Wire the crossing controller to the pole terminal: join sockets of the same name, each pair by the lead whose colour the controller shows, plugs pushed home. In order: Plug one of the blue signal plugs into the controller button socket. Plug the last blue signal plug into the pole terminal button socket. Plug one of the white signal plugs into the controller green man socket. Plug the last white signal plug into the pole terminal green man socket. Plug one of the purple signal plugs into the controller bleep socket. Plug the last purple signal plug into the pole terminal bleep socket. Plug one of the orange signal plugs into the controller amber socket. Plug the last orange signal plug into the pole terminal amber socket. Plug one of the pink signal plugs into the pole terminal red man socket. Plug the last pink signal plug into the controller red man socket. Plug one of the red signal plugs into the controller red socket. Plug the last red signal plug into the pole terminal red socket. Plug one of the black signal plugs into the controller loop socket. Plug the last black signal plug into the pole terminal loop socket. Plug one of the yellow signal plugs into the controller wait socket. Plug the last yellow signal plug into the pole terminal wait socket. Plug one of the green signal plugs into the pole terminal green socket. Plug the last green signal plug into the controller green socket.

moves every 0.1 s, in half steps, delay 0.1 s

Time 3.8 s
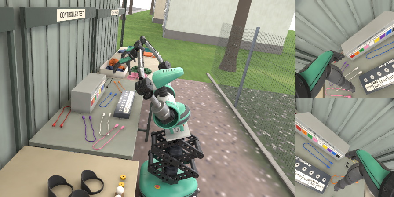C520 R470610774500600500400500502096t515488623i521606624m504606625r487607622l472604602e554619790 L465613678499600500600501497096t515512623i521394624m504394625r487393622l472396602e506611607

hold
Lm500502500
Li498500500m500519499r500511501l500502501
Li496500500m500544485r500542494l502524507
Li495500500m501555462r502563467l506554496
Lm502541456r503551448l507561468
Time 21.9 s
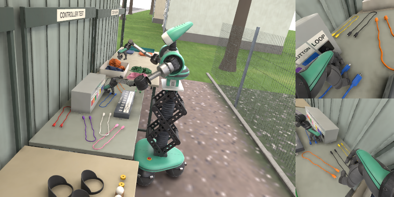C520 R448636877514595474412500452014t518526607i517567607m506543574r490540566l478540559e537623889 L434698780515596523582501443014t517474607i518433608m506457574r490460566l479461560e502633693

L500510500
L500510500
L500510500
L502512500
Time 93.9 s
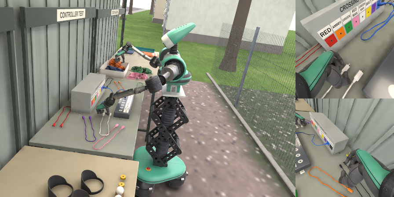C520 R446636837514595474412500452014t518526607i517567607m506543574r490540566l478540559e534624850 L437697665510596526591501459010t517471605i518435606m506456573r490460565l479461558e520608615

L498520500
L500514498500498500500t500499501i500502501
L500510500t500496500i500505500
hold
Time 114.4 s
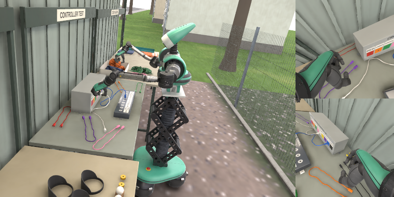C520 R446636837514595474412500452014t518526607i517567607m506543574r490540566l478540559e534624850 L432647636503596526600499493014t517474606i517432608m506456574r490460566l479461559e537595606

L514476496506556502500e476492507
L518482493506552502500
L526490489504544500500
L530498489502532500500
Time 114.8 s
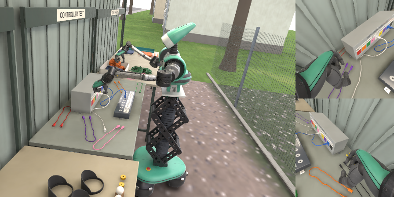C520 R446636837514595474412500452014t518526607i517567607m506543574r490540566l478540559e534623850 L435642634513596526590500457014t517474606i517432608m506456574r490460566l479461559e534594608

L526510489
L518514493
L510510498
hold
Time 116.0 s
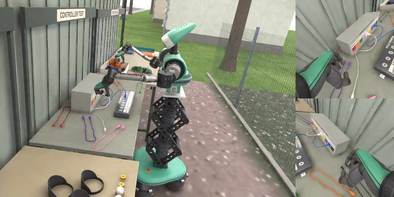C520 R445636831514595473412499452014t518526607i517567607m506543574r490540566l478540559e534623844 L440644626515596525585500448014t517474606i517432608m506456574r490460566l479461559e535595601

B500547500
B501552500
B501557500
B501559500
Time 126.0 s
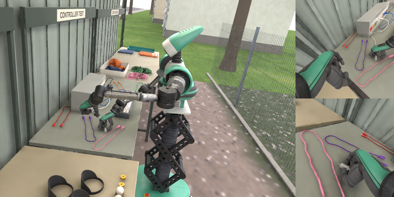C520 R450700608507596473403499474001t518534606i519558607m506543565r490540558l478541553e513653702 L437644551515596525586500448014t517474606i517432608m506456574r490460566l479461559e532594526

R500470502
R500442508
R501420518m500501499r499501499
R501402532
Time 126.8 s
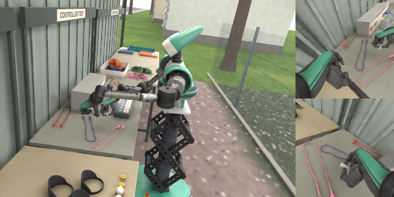C520 R450672616506596473403499474002t518535606i519558607m506545562r490542556l478542551e509649710 L437644551515596525586500448014t517474606i517432608m506456574r490460566l479461559e532594526

R501410538e478478517
R503436528e484482510
R501460518
R500482508
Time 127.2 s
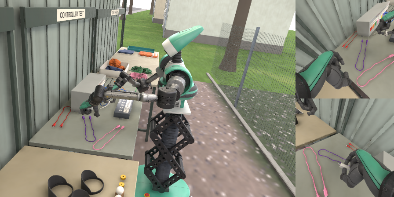C520 R451653625506596473403499474002t518535606i518558607m506545562r490542556l478542551e504644715 L437644551515596525585500448014t517474606i517432608m506456574r490460566l479461559e532594526

hold
hold
hold
B500498500
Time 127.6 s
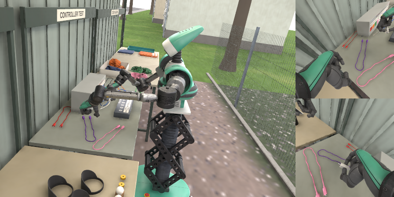C520 R451652625507596473403499474002t518535606i518558607m506545562r490542556l478542551e504644714 L437644551515596525586500448014t517474606i517432608m506456574r490460566l479461559e532594526

B500493500
B500486500
B499478500
R500498508 B499470500
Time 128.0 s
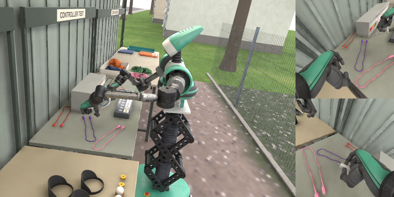C520 R451652628507596473403500474002t518535606i518558607m506545562r490542556l478542551e504644717 L437645554515595526586500448014t517474606i517432608m506456574r490460566l479461559e532594529

B499463500
B499456500
B498451500
B498446500
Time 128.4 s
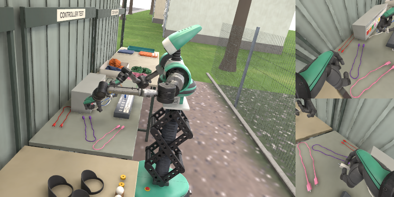C520 R452652648507596473403500474002t518535606i518558607m506545562r490542556l478542551e505644737 L438644574515595526586500448014t517474606i517432608m506456574r490460566l479461559e534594549

B498441500
B499437500
B498435500
B498433500
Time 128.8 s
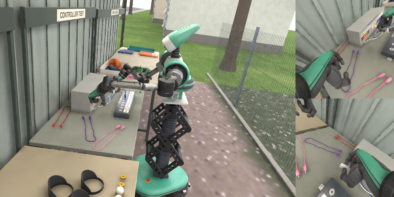C520 R453652670507596473403499474002t518535606i519558607m506545562r490542556l478542551e506644756 L439644596515596525586500448014t517474606i517432608m506456574r490460566l479461559e535594567

B498432501
B499432501
B498434500
B498435500
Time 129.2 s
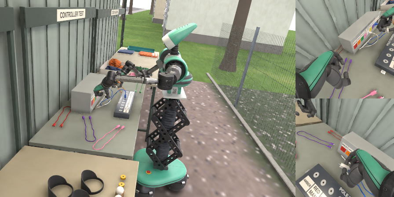C520 R455652698507596473403499474002t518535606i518558607m506545562r490542556l478542551e508644784 L441644624515596525586500448014t517474606i517432608m506456574r490460566l479461559e536594595

B498438500
B498442500
B498446500
B499451500
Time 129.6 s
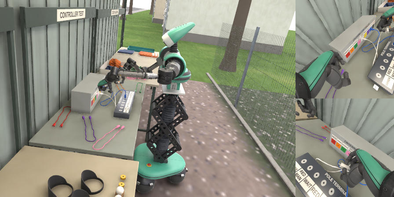C520 R456652727507596473403499474002t518535606i518558607m506545562r490542556l478542551e509644816 L442644653515596525586500448014t517474606i517432608m506456574r490460566l479461559e538594627

B499457500
B499464500
B499471500
B499479500
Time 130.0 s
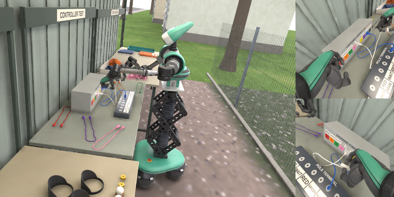C520 R457652741507596473403499474002t518535606i518558607m506545562r490542556l478542551e510644829 L443644667515596525586500448014t517474606i517432608m506456574r490460566l479461559e539594640

B499486500
hold
hold
hold
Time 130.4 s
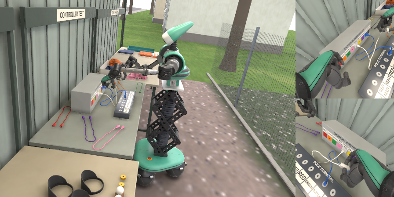C520 R458652746507596473403499474002t518535606i518558607m506545562r490542556l478542551e511644835 L444644672515596525586500448014t517474606i517432608m506456574r490460566l479461559e539594646

hold
hold
hold
hold
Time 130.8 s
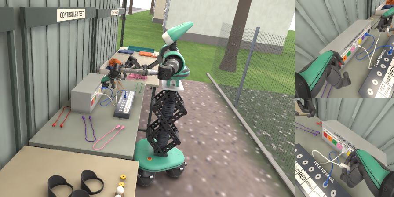C520 R458652745507596473403499474002t518535606i518558607m506545562r490542556l478542551e510644835 L443644671515596525586500448014t517474606i517432608m506456574r490460566l479461559e539594646

hold
hold
R502498502504498504500
R504498504508494510500
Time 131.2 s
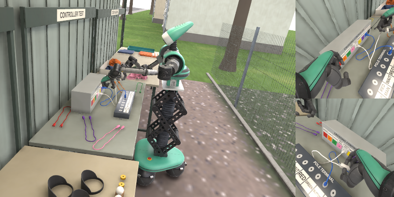C520 R458652745507596473403499474002t518535606i518558607m506545562r490542556l478542551e510644835 L443644672515596525586500448014t517474606i517432608m506456574r490460566l479461559e539594646

R508496506514490518500
R510498506521484523500
R514498508527480531500
R516498512529478535500
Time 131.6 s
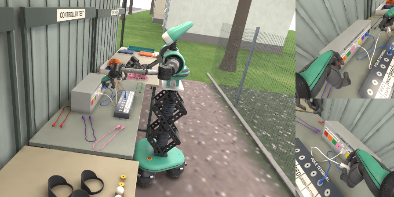C520 R459651747495599485407490465002t518535606i518558607m506545562r490542556l478542551e509643837 L444644672515596525586500448014t517474606i517432608m506456574r490460566l479461559e539594646

R518498516531478537500
R520500517531476537500
R523502519531476537500
R523504521531478535500
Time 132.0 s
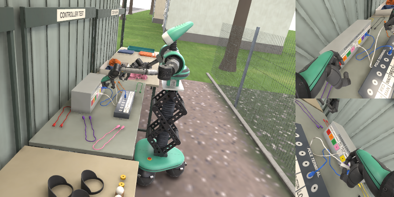C520 R461651751469595504419476446002t518535606i518558607m506545562r490542556l478542551e508640842 L443644672515596525586500448014t517474606i517432608m506456574r490460566l479461559e539594646

R523504523531478535500
R525504523531476535500e499480538
R525506525531476537500e499480538
R523508525531478537500e503482536
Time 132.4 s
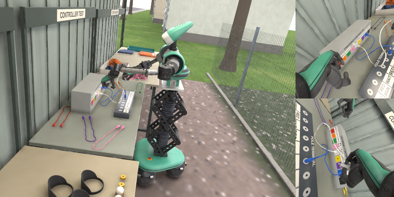C520 R465652756444581516437471428002t518535606i518558607m506545562r490542556l478542551e508637849 L443644672515596525586500448014t517474606i517432608m506456574r490460566l479461559e539594646

R523512525531478537500e505484536
R521510523531478537500
R521514523531478535500
R519512522531476535500
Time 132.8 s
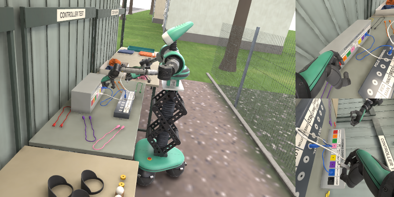C520 R469653762421558521457475413002t518535606i519558607m506545562r490542556l478542551e509633857 L444644672515596525586500448014t517474606i517432608m506456574r490460566l479461559e539594646

R517514520533476537500
R512516518531478537500
R510522516527480531500
R508526512523484525500
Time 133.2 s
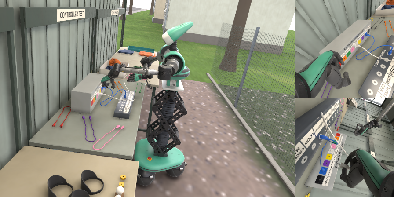C520 R471655766406531517478487403002t518535606i519558607m506545562r490542556l478542551e511631863 L444644672515596525586500448014t517474606i517432608m506456574r490460566l479461559e539594646

R504530508512492516500e504496508
R502528502
R500518500500500500500
hold
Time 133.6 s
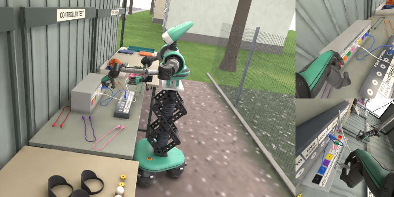C520 R472661767403520514484493402002t518535606i519558607m506545562r490542556l478542551e512630866 L444644672515596525586500448014t517474606i517432608m506456574r490460566l479461559e539594646

hold
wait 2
R500508500500500498500
R498518502
R494532504498500496500
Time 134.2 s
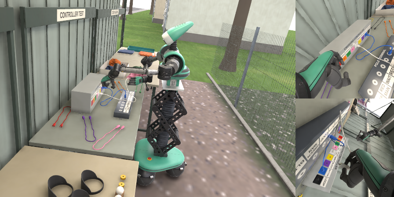C520 R472662767403521514484493402002t518535606i519558607m506545562r490542556l478542551e513630865 L444644672515596525586500448014t517474606i517432608m506456574r490460566l479461559e539594646

R492544504498500494500
R492550504498500492500
R494548504498500492500
R496538504498500494500e500506496
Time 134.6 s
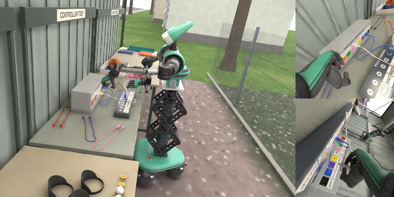C520 R471670767404525514484493402002t518535606i519558607m506545562r490542556l478542551e514633865 L443644672515596525586500448014t517474606i517432608m506456574r490460566l479461559e539594646

R498530502
R498524500
R500518500
R500510500500500498500
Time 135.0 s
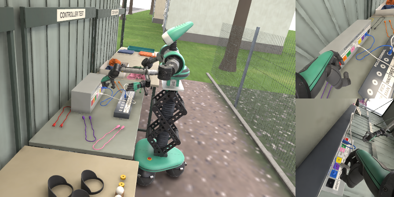C520 R470677768405528514484492402002t518535606i519558607m506545562r490542556l478542551e515634865 L443644672515596525586500448014t517474606i517432608m506456574r490460566l479461559e539595646

hold
hold
hold
R502502502498500500500
R504508502496502502500
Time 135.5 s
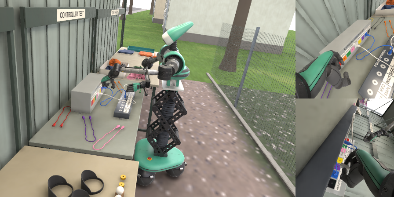C520 R470679768405528514484492402002t518535606i519558607m506545562r490542556l478542551e515635864 L443644672515596525586500448014t517474606i517432608m506456574r490460566l479461559e539594646

R504512502
R502510500
R500510500
R500510500
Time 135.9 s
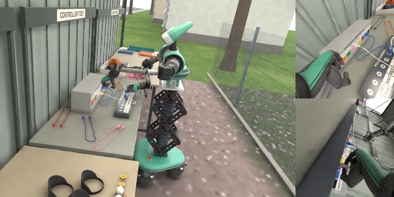C520 R470681768405528514483490402002t518535606i518558607m506545562r490542556l478542551e516636864 L444644672515596525586500448014t517474606i517432608m506456574r490460566l479461559e539594646

R502512502
R504516504
R504520504500500498500
R502524506
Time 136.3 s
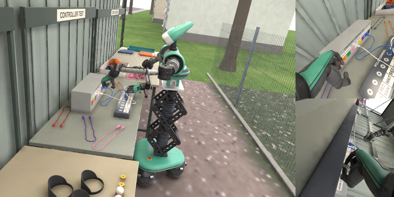C520 R470682768405527514483490402002t517535605i518559607m506545562r490542556l478542551e516637864 L444644672515596525586500448014t517474606i517432608m506456574r490460566l479461559e539594646

R502526508
R502526510
hold
R504520510
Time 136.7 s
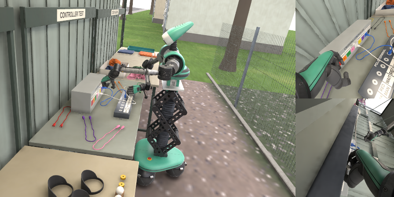C520 R470684768405528514483489402001t515537604i518559607m506545562r490542556l478542551e517638863 L444644671515596525586500448014t517474606i517432608m506456574r490460566l479461559e539594646

hold
hold
R502506504t505516492i504481489r500501500
R500494500t502506497i502492497e492492498
R500492500t500499500i500499500r500499500
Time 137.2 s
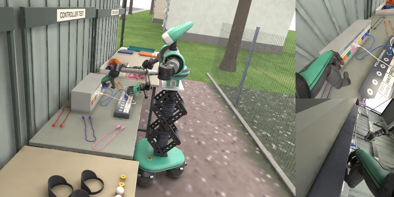C520 R470684768405529514482489402001t515536605i518559608m506545562r490542556l478542551e517638863 L444644671515596525586500448014t517474606i517432608m506456574r490460566l479461559e539594646

Rt499499499i499501500r500499500
Rt499499499i499501500
Rt499498499i500501499
R500498500t500494501i500505499m500499502r500500501l500499501
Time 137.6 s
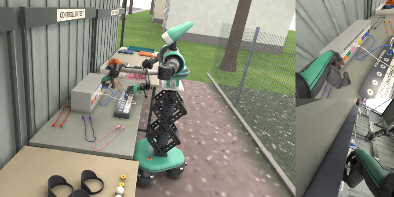C520 R470683768405528514483490402005t515534605i518562609m506545562r490542556l478542551e516637863 L443644672515596525586500448014t517474606i517432608m506456574r490460566l479461559e539594646

Rt501493503m500499505r500498503
Rt502496501m500499506r500499506l501498505
Rt502499500m500500506r500499504l501499504
R502498500m500500506r500500503l501498504 L500498500
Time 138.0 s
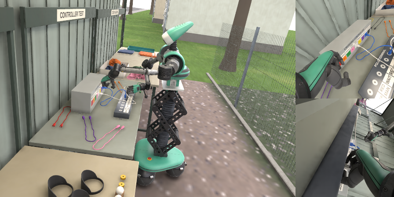C520 R470683768405528514483490402013t516528606i518567608m506544569r490540561l478539555e516636863 L443644672515596525586500448014t517474606i517432608m506456574r490460566l479461559e539594646

R510492500t501500500i500499500m500500505r500500502l500500504 L498492496500496500500
R518480502498500498500r500500502 L494488492500488500500
R512452506492506490500r500500502 L488486486500474500500
R496424514485512478500m500500501r500500502l501500501 L484488482498464500500
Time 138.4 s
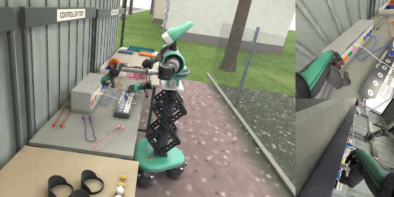C520 R472679769406531514481488403012t517528606i518566608m506544574r490540564l478539559e516636865 L442642670513595527590500456014t517474606i517432608m506456574r490460566l479461559e540594646

R479414527479516467500r500500502l501500501e495454538 L475492473498454500500
R465418541475518459500e495440548 L467498463498448500500
R455424555473520457500e505432556 L459508455498444500500
R456432567471520455500e520430564 L455518453498444500500
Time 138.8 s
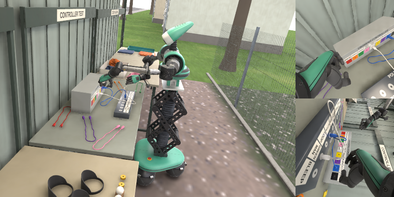C520 R468664775418554517467481407012t517528606i518566608m506544574r490540565l479539559e516628871 L436641664505596529599500485014t517474606i517432608m506456574r490460566l479461559e542594645

R456440579471520455500e534424567 L453530451498444500500
R458448589473520455500 L453542449498444500500t500502500i500498500
R457452597473520455500 L453556451498444500500
R457458605473520455500 L455574453498444500500
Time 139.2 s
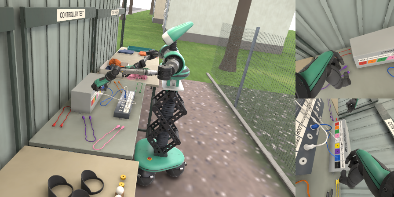C520 R460653792442580514448476418012t517528606i518566608m506544574r490540566l479539560e522612885 L426648654493596528597499525016t517475606i517431608m506456574r490460566l479461559e539595646

R457464611471522455500 L461592459496446500500
R459468615471522455500 L467606467496448500500
R461474619471522455500 L477616477496454500500e451524525
R463478621471520455500 L486620484498464500500e451526529
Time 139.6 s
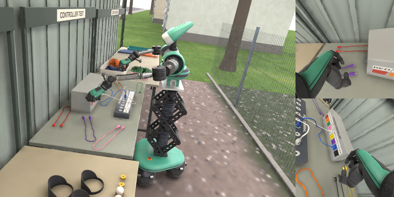C520 R452646815472596502429480432012t517528606i518566608m506544574r490540566l479539560e536601895 L418667646484596523581499559017t517476606i517430608m506456574r490460566l479461559e530598650

R465482621471520453500 L492612490498480500500
R469486619471520455500 L498602494
R473490619475518459500 L500574498
R477494621479514467500 L500546500
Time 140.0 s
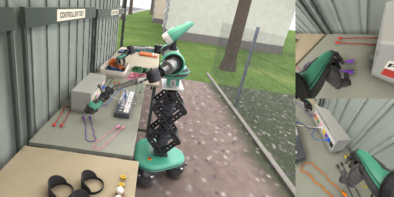C520 R446643839502599483416492446012t517528606i518566608m506544574r490540566l479539560e541597897 L417689644482596521574499568017t517476606i517430608m506456574r490460566l479461559e521605656

R483498624485510478500 L500520500
R491500624494506488500
R503506614
R513510598
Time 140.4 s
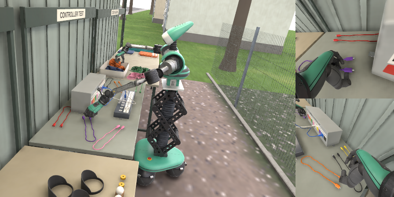C520 R444642867514595474412500452012t517528606i518566608m506544574r490540566l479539560e541598897 L416693644482596520573500568017t517476606i517430608m506456574r490460566l479461559e519608658

R520512568
R523512535
R514506512
hold
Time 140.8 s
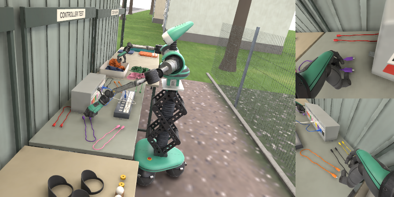C520 R447644876514596474412500452012t517528606i518566608m506544574r490540566l479539560e543598898 L417693644482596520573500568017t517476606i517430608m506456574r490460566l479461559e519608658

R500500500
hold
L500502500t500498500i500502500
L498508502500504502500t500497499i500504498m500500499r500500499
L494516504500506504500t500498500i500502500m501500500r500500499
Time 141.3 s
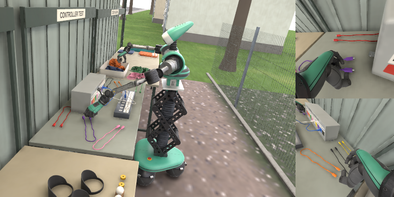C520 R448644877514596474412500452012t517528606i518566608m506544574r490540566l479539560e544598898 L416694644481596520574500567015t517474606i517432607m506456574r490460566l479461559e519608658

L494522502500506504500t500496499i501504499m500500499
L496526502500504502500t500500501i500500501m500500501r500500501
L498524500500502500500
L498518502t500500501i500502501
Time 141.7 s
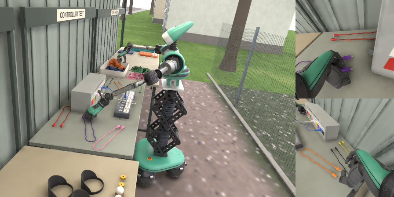C520 R448644877514596474412500452012t517528606i518566608m506544574r490540566l479539560e544598898 L415698645481596521576501565012t517472606i518434607m506457574r490460566l479461559e518610659

L500510502t500496500i500505500
Lt500495500
Li501505500
Lt500498500
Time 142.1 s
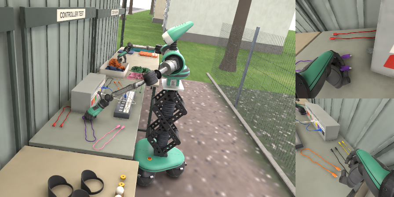C520 R448644877514596474412500452012t517528606i518566608m506544574r490540566l479539560e544598898 L415700645481596521576501565007t518470606i518437608m506457575r490460567l479461559e517612661

Lt501493496i502509495m500500498r500500498l500500499
Lt501483491i503516489m500500497r500500497l500500497
Lt503476486i505522484m500500497r500500497
Lt502481490i503516491m500500497r500500497l501499497
